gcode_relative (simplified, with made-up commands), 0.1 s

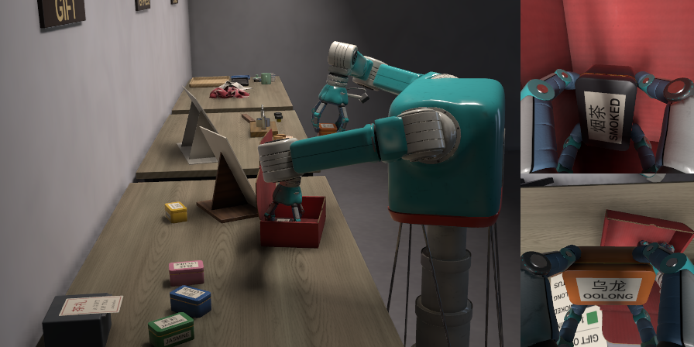R 360 -175 276, 20 8 -98, 41 90 16, 72, tips 0 -44 123, 43 0 123, 0 41 123, -41 0 123. L 442 8 31, 17 2 -98, -57 -81 -12, 73, tips 0 44 123, 42 0 123, 0 -42 123, -43 0 123. Base. Camera -127 1720 665, 33 -91 -26, -94 -34 -3

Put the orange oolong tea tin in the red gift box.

T1 G91 G1 X0.0 Y0.0 Z0.0 A0.0 B0.0 C0.0 S56.8
T2 G91 G1 X0.0 Y0.0 Z0.0 A0.0 B0.0 C0.0 S77.5
T2 M100 (thumb) 0.0 1.7 0.1
T2 M100 (index) 1.7 0.0 0.1
T2 M100 (middle) 0.0 -1.8 0.1
T2 M100 (ring) -1.8 0.0 0.1
